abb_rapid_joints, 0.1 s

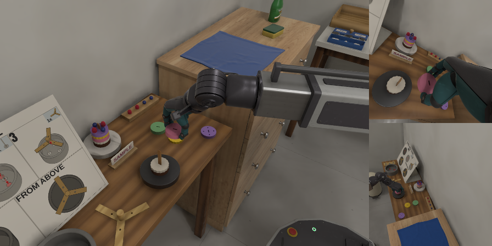R joints -13 91 81 -29 -66 53, 698 75 944, 1 0 -100, 83 -56 0, 50, tips 16 16 121, 23 81 123, 6 80 123, -8 29 64, -17 31 56. Torso joints 635. Base. Camera 486 648 1495, 23 -72 -65, -94 -33 3
MoveAbsJ [-12.8,90.9,80.9,-28.6,-66.2,52.8], vmax, fine, tool0;
g_MoveTo 49.7;
Set_thumb [15.5,16.2,121.5];
Set_index [23.3,81.5,123.2];
Set_middle [6.3,80.3,122.7];
Set_ring [-7.9,28.8,64.3];
Set_little [-16.8,31.1,56.0];
Set_torso [635.2];
Set_base [0.0,0.0,0.0];

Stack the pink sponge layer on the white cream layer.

MoveAbsJ [-15.2,90.9,103.4,-32.4,-72.0,62.8], vmax, fine, tool0;
g_MoveTo 34.7;
Set_thumb [15.6,27.6,119.5];
Set_index [23.5,76.7,123.3];
Set_middle [6.1,73.1,121.4];
Set_ring [-8.1,29.1,63.0];
Set_little [-16.1,30.7,57.4];
Set_base [0.1,0.2,0.0];
